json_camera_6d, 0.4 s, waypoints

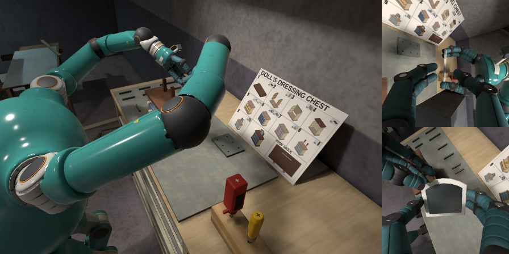R 31 -131 847, -16 33 93, 98 11 13, 77, tips 0 -49 145, 12 45 147, -12 46 147. L -6 -177 862, 73 68 -12, 17 -34 -93, 30, tips 0 24 145, 12 -23 146, -12 -23 147. Base. Camera 689, 0 -80 -60
{"right": {"position": [0.031, -0.131, 0.847], "rotation": [0.059, -0.936, 0.346, 0.985, 0.111, 0.133], "gripper": 0.077, "thumb": [0.000, -0.049, 0.145], "index": [0.012, 0.045, 0.147], "middle": [-0.012, 0.046, 0.147]}, "left": {"position": [-0.006, -0.177, 0.862], "rotation": [0.665, -0.656, 0.357, 0.166, -0.337, -0.927], "gripper": 0.030, "thumb": [0.000, 0.024, 0.145], "index": [0.012, -0.023, 0.146], "middle": [-0.012, -0.023, 0.147]}, "base": [0.000, 0.000, 0.000]}

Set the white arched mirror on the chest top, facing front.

{"right": {"position": [0.031, -0.131, 0.847], "rotation": [0.058, -0.936, 0.346, 0.985, 0.111, 0.134], "gripper": 0.062, "thumb": [0.000, -0.037, 0.145], "index": [0.012, 0.036, 0.146], "middle": [-0.012, 0.036, 0.146]}, "left": {"position": [0.017, -0.156, 0.858], "rotation": [0.668, -0.651, 0.361, 0.173, -0.336, -0.926], "gripper": 0.030, "thumb": [0.000, 0.024, 0.145], "index": [0.012, -0.024, 0.146], "middle": [-0.012, -0.023, 0.147]}, "base": [0.000, 0.000, 0.000]}
